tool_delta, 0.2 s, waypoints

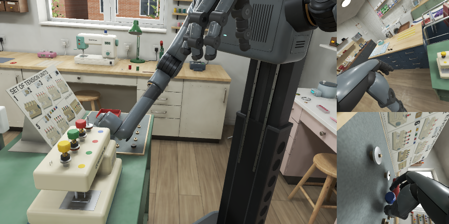R -239 566 1072, 30 64 70, -85 -16 50, 25, tips 17 18 124, 26 75 125, 6 44 75, -13 40 67. L 83 55 394, 0 100 0, 78 0 62, 96, tips 17 13 122, 29 -106 123, 6 -107 125, -18 -107 121. Camera 597, 2 40 92, 100 -6 0

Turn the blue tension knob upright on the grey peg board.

R501500500500500500499t499501500i500500500m500500500r500500500 L500500500500500500500
